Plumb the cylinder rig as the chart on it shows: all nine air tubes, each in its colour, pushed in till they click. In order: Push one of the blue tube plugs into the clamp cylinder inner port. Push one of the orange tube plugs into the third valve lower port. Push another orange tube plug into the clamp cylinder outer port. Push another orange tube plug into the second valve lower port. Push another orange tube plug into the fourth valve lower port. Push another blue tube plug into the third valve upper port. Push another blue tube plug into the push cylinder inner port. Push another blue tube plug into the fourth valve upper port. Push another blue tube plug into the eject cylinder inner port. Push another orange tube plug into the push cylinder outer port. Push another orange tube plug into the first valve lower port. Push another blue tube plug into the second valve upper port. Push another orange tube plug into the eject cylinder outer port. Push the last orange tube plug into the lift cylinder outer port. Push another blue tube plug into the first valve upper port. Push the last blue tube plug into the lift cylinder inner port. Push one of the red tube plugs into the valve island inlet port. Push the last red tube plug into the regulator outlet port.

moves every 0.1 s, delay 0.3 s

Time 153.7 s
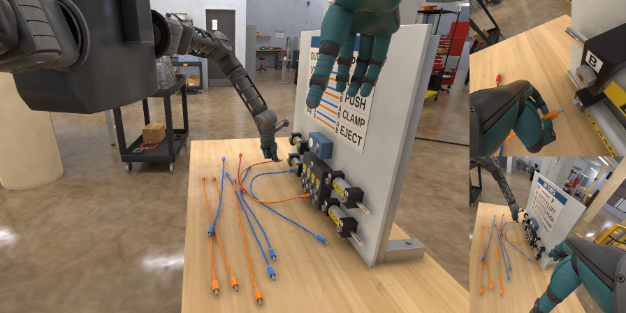C523 R532516342486598510559500580096t515488623i521606624m504606625r487607622e442487292 L547632550528592471512467406002t518466606i519442608m507455562r490457555e482511561

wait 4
L504500500500501500500
L507500500500503501500
L510500500500503501500
L510500501500502500500
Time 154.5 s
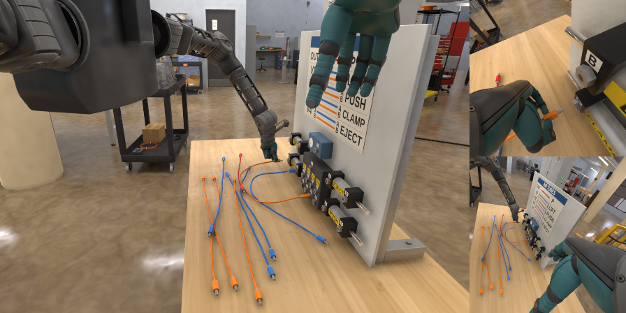C523 R532516342486598510559500580096t515488623i521606624m504606625r487607622e442487292 L547632550527592471512467406002t518466606i519442608m507455562r490456556e482511561

L508500501500502500500
L506500501
L506500500
L506499500
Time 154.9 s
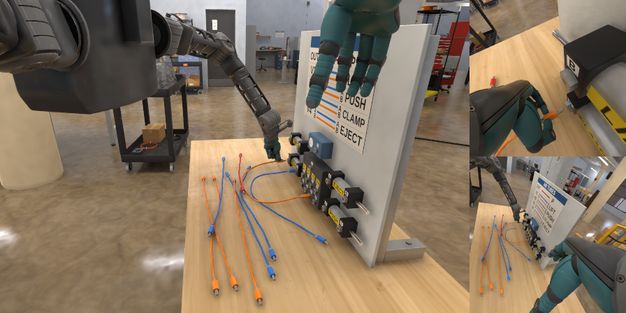C523 R532516342486598510559500580096t515488623i521606624m504606625r487607622e442487292 L551632550526592470508467406002t518466606i519442608m507455562r490456556e484512560

L505499501
L504499500
Lt502490495
Lt502487493i502512493
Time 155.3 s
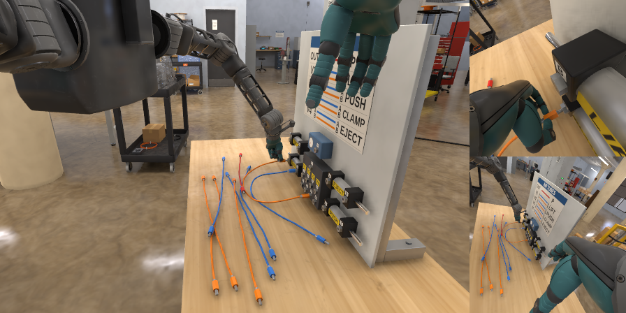C523 R531516342486598510559500580096t515488623i521606624m504606625r487607622e442487292 L553632550525592470508467406002t517466606i519442608m507455562r490456556e486512559

Lt503485492i503514492
Lt503483490i503516490
Lt504481488i504517488
L503499500t504479487i505519487
L505498500499501499500
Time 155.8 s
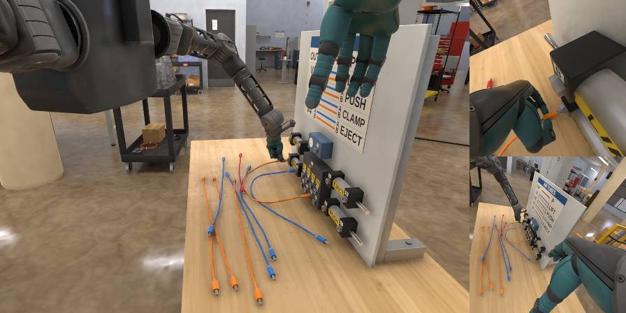C523 R531516342486598510559500580096t515488623i521606624m504606625r487607622e442487292 L553632550525592470508467406002t517466606i518442608m507455562r490456556e486512559

L507497501
L509497501500501499500
L510496500500500499500
L512495499500500498500
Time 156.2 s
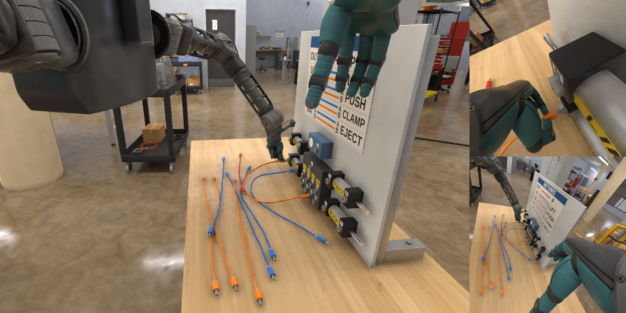C523 R531516342486598510559500580096t515488623i521606624m504606625r487607622e442487292 L554632550525592469507467406002t517465606i518442608m507455562r490456556e486512559

L515495499
L516495498
L518495498499500498500
L516495499
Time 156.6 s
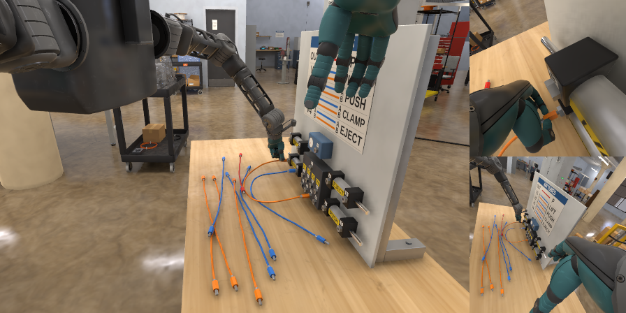C523 R531516342486598510559500580096t515488623i521606624m504606625r487607622e442487292 L555632550526592470506467406002t516465606i518442608m507455562r490456556e486512558

L516494499
L517494499500501498500
L516495499
L510497499500501499500
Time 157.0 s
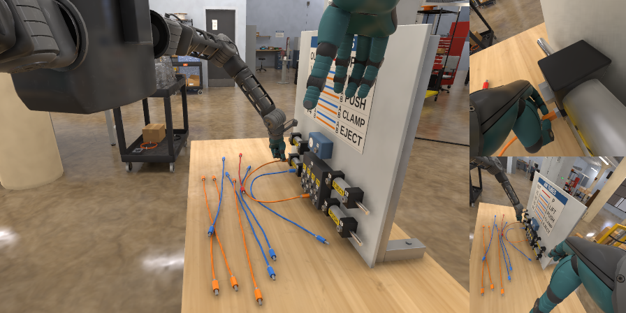C523 R531516342486598510559500580096t515488623i521606624m504606625r487607622e442487292 L557632551526592469507467406002t515465606i518441608m507455562r490456556e487513558

L503499500500501501500
L499501500
L496503500500500502500
L496503500
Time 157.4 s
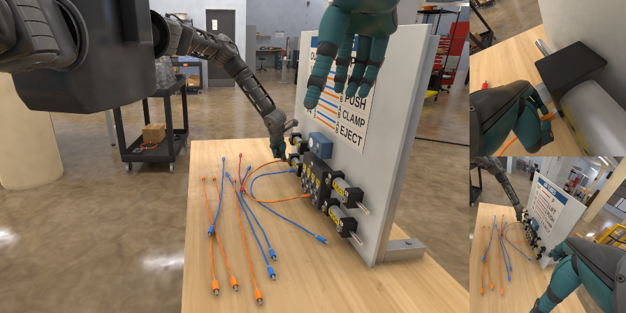C523 R531516342486598510559500580096t515488623i521606624m504606625r487607622e442487292 L557632551526592470506467406002t515465606i518441608m507455562r490456556e487513557

hold
hold
hold
Lt503484491i503514491
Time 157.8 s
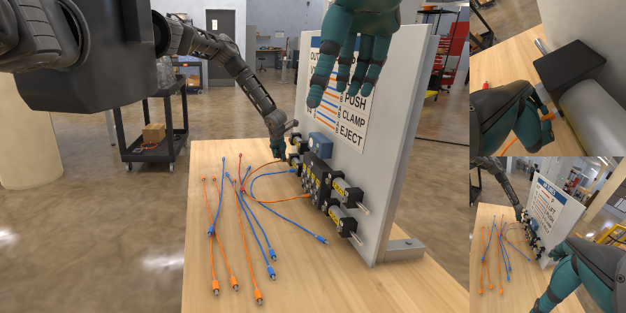C523 R532516342486599510560500580096t515488623i521606624m504606625r487607622e442487292 L557632551525592470506467406002t516465607i518442608m507455562r490456556e487513558

Lt501495498i501505498
Lt500501500i500499500
Lt500504500i499497500
L497502500t500505501i499495500
L497501500500500500500
L496499499t500502500
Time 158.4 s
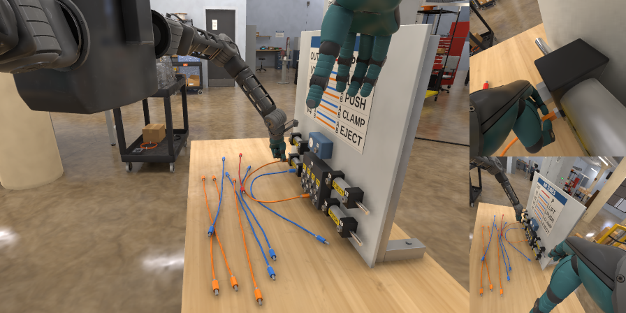C523 R532516342486598510559500580096t515488623i521606624m504606625r487607622e442487292 L557632551525592470507467406003t516467607i519441607m507455562r490456556e487513558

L493496499t500500499i500499500m500501504r500502504
L490490498t501499499m500502507r500503506
L487485498500499500500m500502507r500503507
L483482496500496500500m500500506r500501505
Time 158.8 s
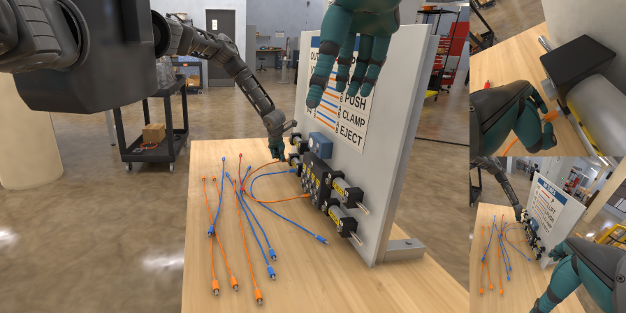C523 R532516342486598510559500580096t515488623i521606624m504606625r487607622e442487292 L555632550524592470507467406010t516471607i518437608m507455563r490457556e487513558

L480483493501493500500m499500505r500500504
L478488489502489500500
L476493487503485500500m500500502
L475495486504483501500
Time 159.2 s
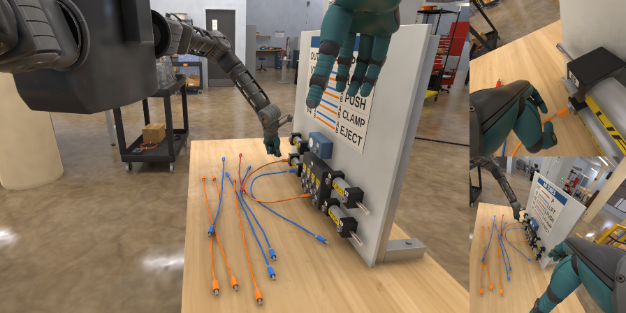C523 R532516342486598510559500580096t515488623i521606624m504606625r487607622e442487292 L549626549526592471510467406008t517470606i518436608m507457571r490460564e481510562

L474496486504482501500
L475497485504482501500
L476498485504482502500
L480499486504482502500
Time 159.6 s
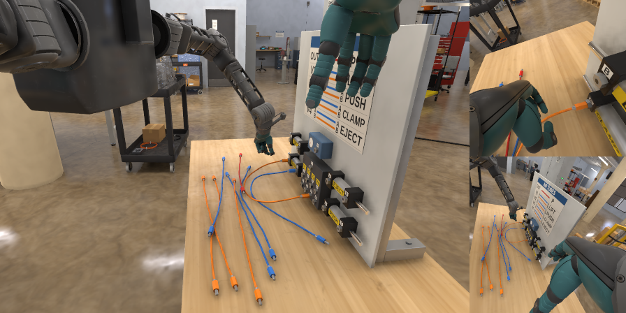C523 R531516342486598510559500580096t515488623i521606624m504606625r487607622e442487292 L538622544531593482531472409008t517470606i518436608m506457574r490460566e477508564

L483501486503482502500
L484503487503482503500e515504492
L485504487503482503500
L487504487504482503500
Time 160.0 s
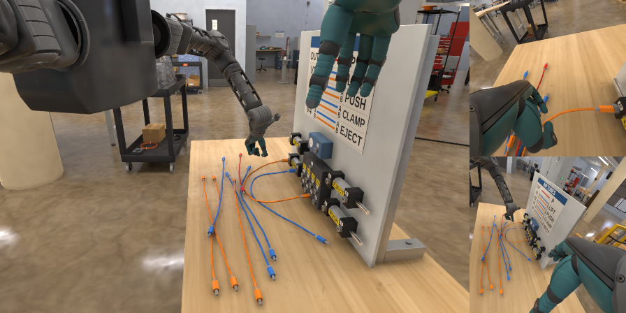C523 R532516342486598510559500580096t515488623i521606624m504606625r487607622e442487292 L529621538533594496555478420008t517470606i518436608m506457574r490460566e479509563

L486505487503482503500
L487504487503483503500
L487504487503483503500
L485504487502482504500
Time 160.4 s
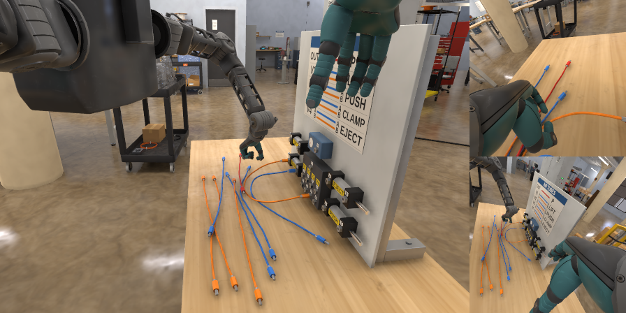C523 R532516342486598510559500580096t515488623i521606624m504606625r487607622e442486292 L522623533528595510576484437008t517470606i518436608m506457574r490460566e486512559

L484505487502482504500
L484505487502482504500
L482505487502482504500
L482505487502482504500
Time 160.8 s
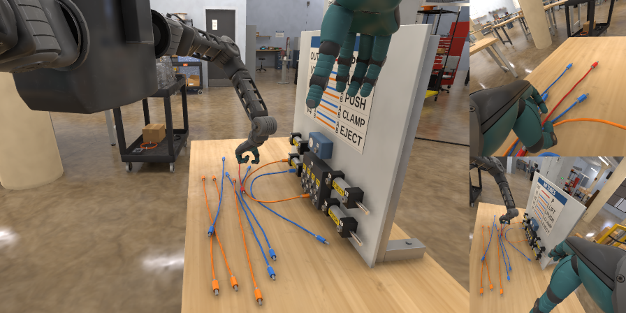C523 R532516342486598510559500580096t515488623i521606624m504606625r487607622e442487292 L516625528520596520591489459008t517470606i518436608m506457574r490460566e490515555

L482506487501482504500
L483507488501483503500
L484509490501485503500
L487514492500489503500
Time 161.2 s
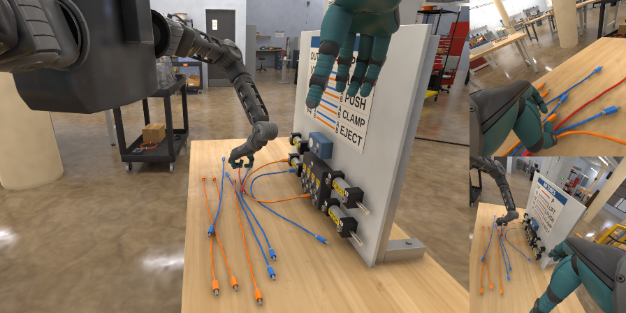C523 R532516342486598510559500580096t515488623i521606624m504606625r487607622e442487292 L508627522509596527599495485008t517470606i518436608m506457574r490460566e492518553

L492517495500492502500
L496516497
L499513499
L501508500
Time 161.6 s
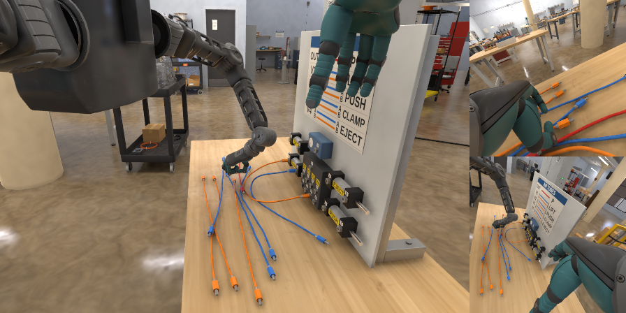C523 R532516342486598510559500580096t515488623i521606624m504606625r487607622e442487292 L501632518499596529600500504008t517470606i518436608m506457574r490460566e493521551

hold
hold
hold
L499502504
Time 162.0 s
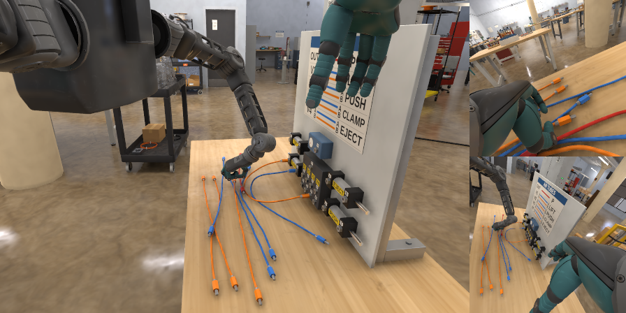C523 R532516342486598510559500580096t515488623i521606624m504606625r487607622e442487292 L501637518498596529600500507008t517470606i518436608m506457574r490460566e495525549

L499506509500501500500
L499510512500502500500e502501498
L500513511
L501513507
L499511503500501500500
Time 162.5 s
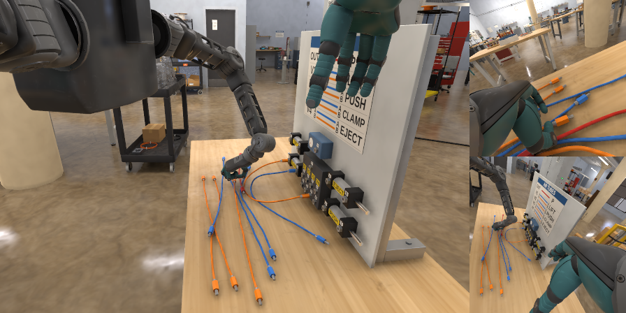C523 R532516342486598510559500580096t515488623i521606624m504606625r487607622e442487292 L501638520498596529600500506008t517470606i518436608m506457574r490460566e494525549

L499509500
L500506500
hold
L500501500
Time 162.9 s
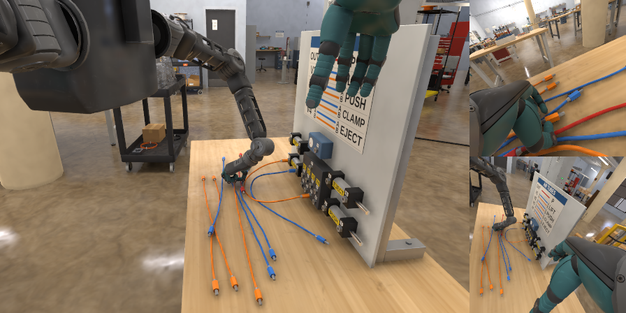C523 R532516342486598510559500580096t515488623i521606624m504606625r487607622e442487292 L500643523499596529600500504008t517470606i518436608m506457574r490460566e495527547

hold
hold
Lt501500500
Lt500495500i500504500
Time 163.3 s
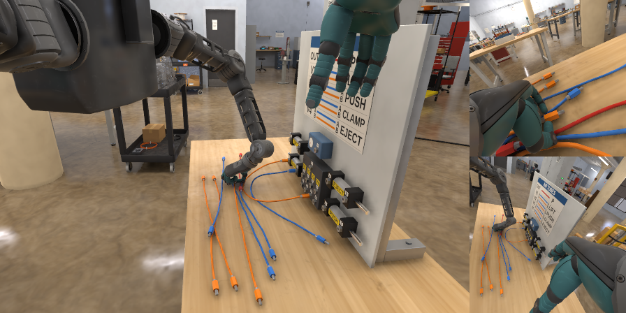C523 R532516342486598510559500580096t515488623i521606624m504606625r487607622e442487292 L500645523499596529600500504008t517470606i518436607m506457574r490460566e495528547

hold
Li500505500
Lt500502500i501505500
Li500501500
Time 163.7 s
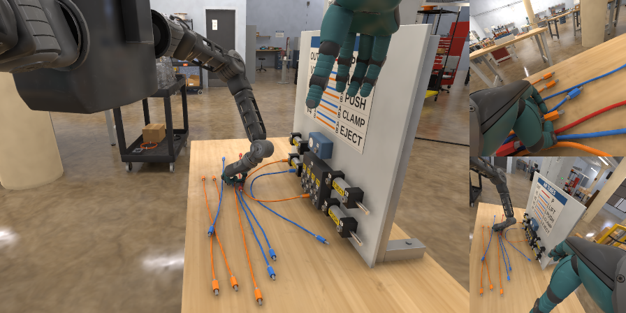C523 R532516342486598510559500580096t515488623i521606624m504606625r487607622e442487292 L500645523499596529600500504007t518469606i518437607m506457574r490460566e495528547

Lt501497498i501504498m500500499
Lt500495498m500500498r500500499
Lr500500498
Lm500500498
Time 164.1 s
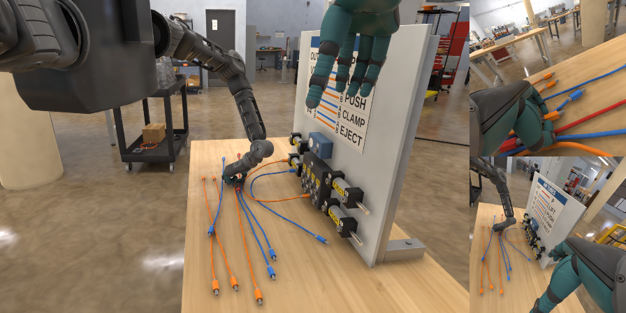C523 R531516342486598510559500580096t515488623i521606624m504606625r487607622e442487292 L500645523499596529600500504005t518469607i518440608m507457574r490460566e495528547

hold
Lr500500499
L500498500
L500493500
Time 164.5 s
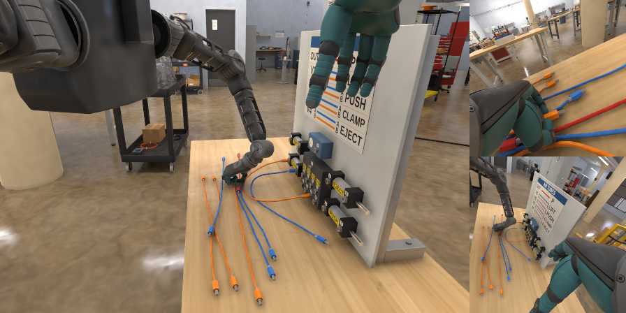C523 R532516342486598510559500580096t515488623i521606624m504606625r487607622e442487292 L500645523499596529600500504003t518467606i518440608m507457572r490460564e495528547

L501487499500502499500t500497499i500504499
L505480497500505499500t500496499
L510476492501510497500t501495498i501505498m500500499r500500499
L516475487501516495500t500494497i501506497m500499498r500499498
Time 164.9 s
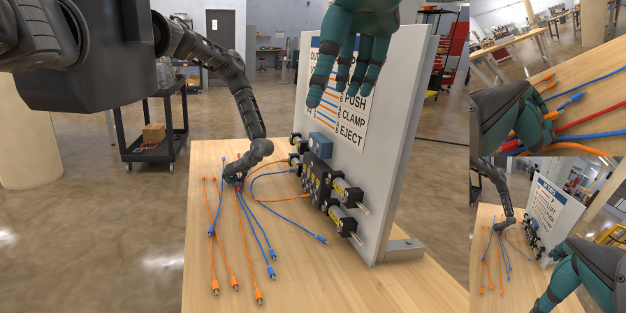C523 R532516342486598510559500580096t515488623i521606624m504606625r487607622e442487292 L500643523499596529600500503002t518466606i519441607m507457571r490460563e495527547

L520476484501522494500t500493497i501507497m500500497r500499498
L523478482501525493500m500500497r500499498
L525482480500526492500t501492497i502508496m500500497r500499498
L525486480499526492500t501491496i502509495r500499498
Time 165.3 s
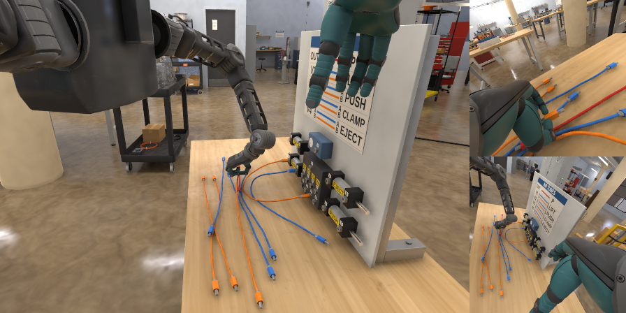C523 R532516342486598510559500580096t515488623i521606624m504606625r487607622e442487292 L506633519510595528599494485002t518466606i518441608m507456569r490459562e495522549

L525489481498526492500m500499498r500500498e510495492
L525492481497526493500t501490495i502510494m500499498r500500498
L525496480496526493500t501489495i502511494
L525499481495525493500
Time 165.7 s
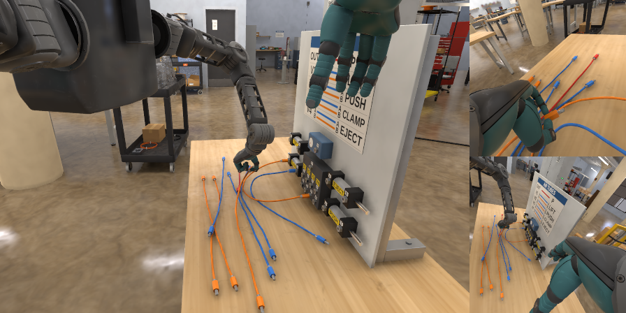C523 R532516342486598510559500580096t515488623i521606624m504606625r487607622e442487292 L518625510531593520584483448002t518466606i519441608m507456566r490458559e499520547

L525505481495525493500t501488494i501512493m500500499r500499498
L526512481494526494500t501489494i500511493m500500498
L526519481494526495500t501487493i500513492
L526522483494524495500
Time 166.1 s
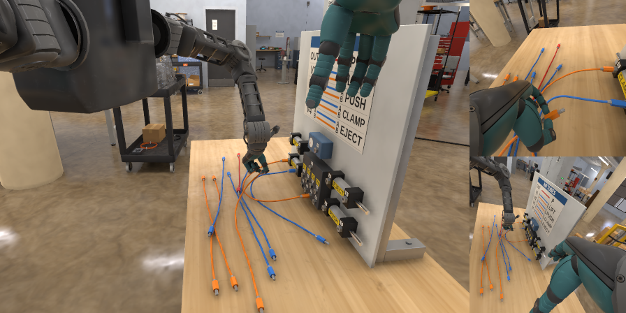C523 R531516342486598510559500580096t515488623i521606624m504606625r487607622e442486292 L530624501544590499556472422002t518465607i520442609m507455564r490458557e502519545

L526522486494520496500t502486492i503514492m500500501r500500501e507505490
L526520491495515498500t502485491i503514491
L527515496497510499500i503515491m500500502r500501501
L524512501t502484490i503515490r500501501
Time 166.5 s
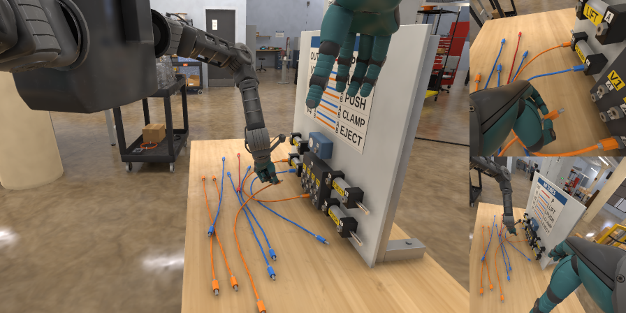C523 R532516342486598510559500580096t515488623i521606624m504606625r487607622e442486292 L541632492546585475522462410002t518465607i518442608m507455563r490457556e504521542

L520509502t502483490i503516490
L514506502i503516489
L508503502t502485492i502514491m500500499r500499499
L503501501t501489494i502511494m500500498
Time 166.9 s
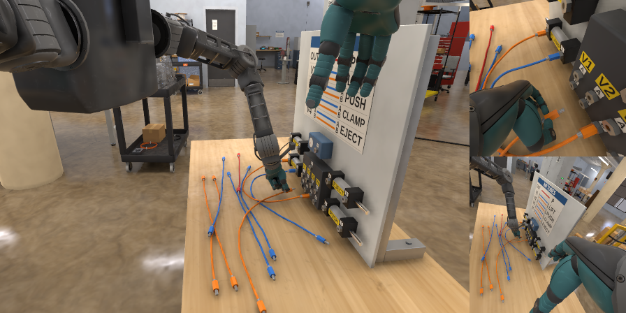C523 R532516342486598510559500580096t515488623i521606624m504606625r487607622e442486292 L552638490543584467511459409002t518465607i520442608m507455565r490458557e507523537

hold
Lr500500499
hold
hold
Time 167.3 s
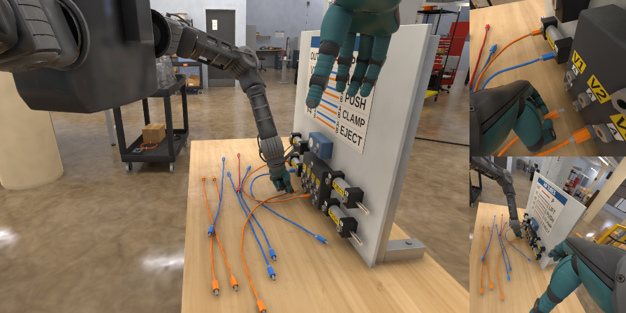C523 R532516342486598510559500580096t515488623i521606624m504606625r487607622e442486292 L555639491543584467511459410002t518465607i519442608m507455563r490457556e508524536

L505500501500501501500
L509500501499501503500
L511499500499501503500
L510499500
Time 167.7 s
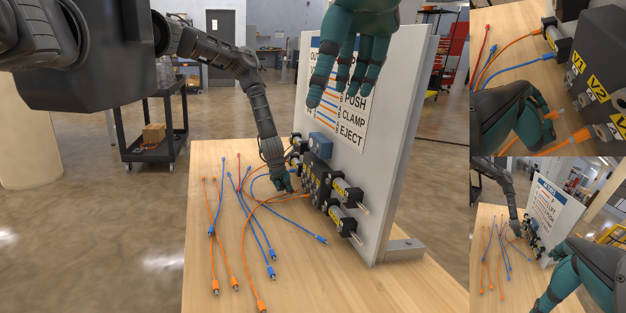C523 R532516342486598510559500580096t515488623i521606624m504606625r487607622e442486292 L555639491543584467511459410002t518465607i520442609m507455563r490457556e508524536

L508500501500501501500
L507500501
L506498502
L503497502
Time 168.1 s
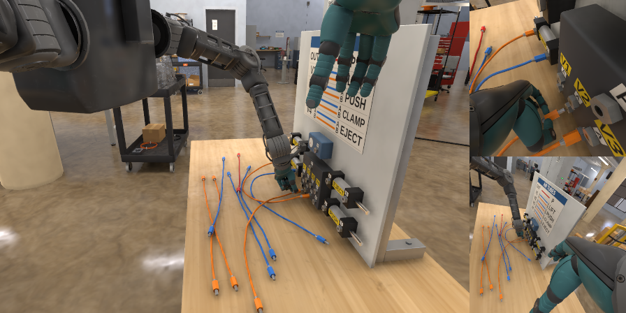C523 R532516342486598510559500580096t515488623i521606624m504606625r487607622e442486292 L559639491540585466511458410002t518465607i520442609m507455563r490457556e509523535

L503496502500500499500t502487493i501513492
L504495502t503485491i502515490
Lt503483489i502517488
Lt504480488i504518487
